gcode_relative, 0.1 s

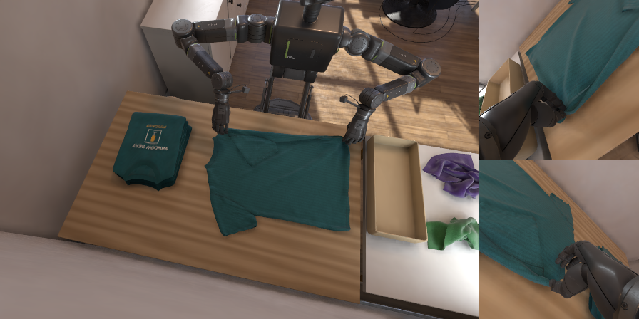R 460 -282 72, 1 0 -100, 99 12 1, 35, tips 15 22 124, 21 71 125, 4 72 125, -13 71 122, -28 74 109. L 383 284 33, -8 1 -100, -99 12 8, 0, tips 14 -42 124, 21 -55 127, 4 -54 126, -13 -47 121, -28 -49 109. Base. Camera 1037 -83 1070, -39 -9 -92, -21 98 -1

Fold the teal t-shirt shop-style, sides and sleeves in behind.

T1 G91 G1 X1.8 Y7.3 Z6.9 A0.0 B0.0 C0.9 S34.9
T2 G91 G1 X0.0 Y0.0 Z0.0 A0.0 B0.0 C0.0 S0.1
